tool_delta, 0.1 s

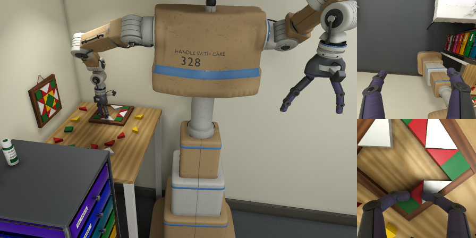R -396 819 1326, 0 100 0, 59 1 -81, 21, tips 0 -21 130, 0 17 131. L 369 360 650, 0 100 0, -100 0 2, 126, tips 0 75 146, 0 -74 147. Base. Camera 840, 1 53 85, 100 -3 0

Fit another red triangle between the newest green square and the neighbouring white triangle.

R500500500500500500485t500502500i500498499 L500500500 B500500500
